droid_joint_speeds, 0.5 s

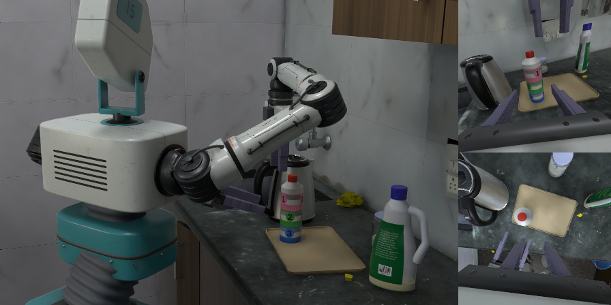R joints 129 41 -108 94 119 -97 90, 448 -213 248, 0 0 -100, -64 -77 0, 50. L joints 54 24 -78 119 7 -47 -126, 466 -140 114, 59 -74 -31, -78 -62 0, 89. Torso joints 346. Base. Camera -936 -980 657, 81 54 -23, 56 -83 1

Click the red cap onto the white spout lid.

done
